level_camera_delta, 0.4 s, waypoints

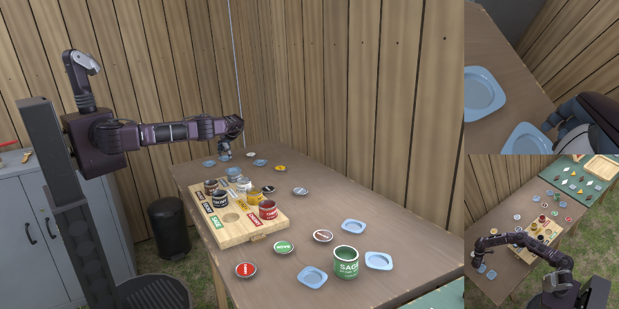R -101 533 1374, 0 100 0, -64 0 77, 43, tips 13 1 104, 12 77 105, 5 37 62, -8 34 55, -18 33 50. Base. Camera 1374, -4 36 93, 99 12 0

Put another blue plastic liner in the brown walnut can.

R500505500500500500492t500507500i500493500m500500500r500500501l500500500 B500500500
